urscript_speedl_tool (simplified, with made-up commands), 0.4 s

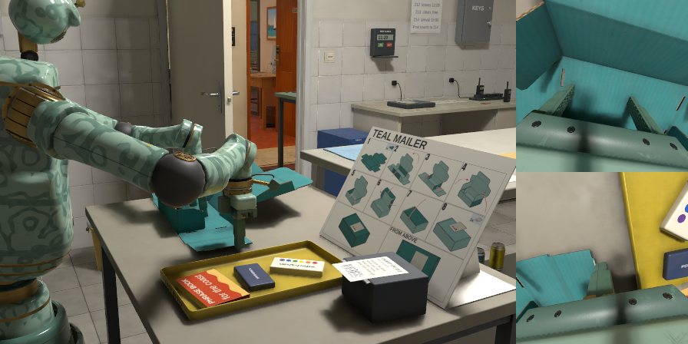R -44 457 1142, 2 100 -5, 38 -5 -92, 0. L -170 462 1421, 10 99 4, 39 0 -92, 95. Base. Camera 478, 0 25 97, 100 0 0

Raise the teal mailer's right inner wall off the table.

right: speedl(in_tool([-0.001, -0.025, -0.096, 0.00, 0.00, 0.00]), a=5)
right: rq_move(255)
left: speedl(in_tool([0.000, 0.000, 0.000, 0.00, 0.00, 0.00]), a=5)
left: rq_move(33)
set_base([0.000, 0.000, 0.000])
